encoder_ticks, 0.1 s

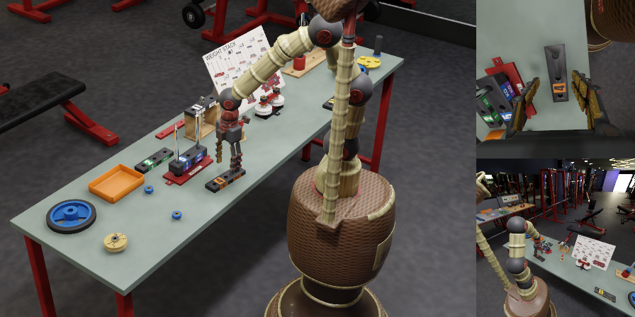R joints -23 -7 27 118 -1 39 -52, 411 158 72, 5 1 -100, -97 26 -4, 73. Torso joints 103. Base. Camera -687 1802 1463, 44 -69 -57, -84 -54 1
1791,1973,2352,3393,2042,2489,1454,73,103,0,0,2048

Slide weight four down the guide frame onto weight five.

1786,1996,2350,3377,2050,2518,1405,73,103,0,0,2048
